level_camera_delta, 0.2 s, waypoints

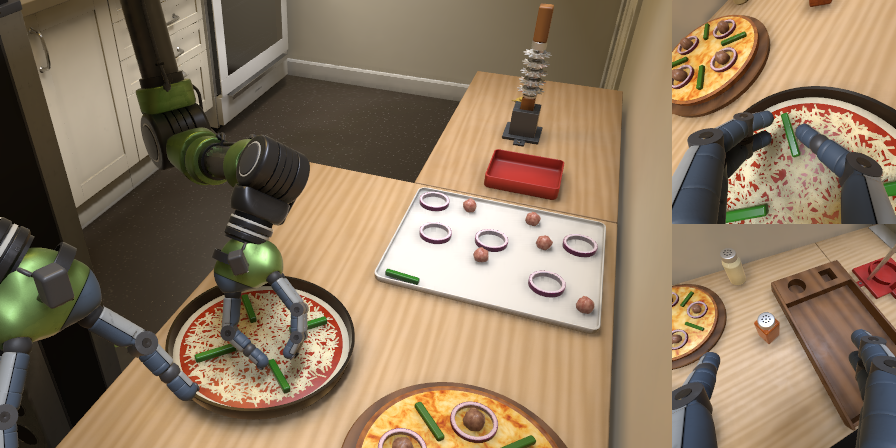R -181 412 308, 44 74 -51, -68 -10 -73, 126, tips 0 -75 146, 12 74 147, -12 74 147. L -75 585 558, 33 68 -65, -94 32 -13, 23, tips 0 21 145, 12 -19 146, -12 -20 147. Base. Camera 1439, 0 57 82, 100 0 0

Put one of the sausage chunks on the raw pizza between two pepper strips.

R500499500 L538482531501467502511t500505500i500494500m500495500 B500500500
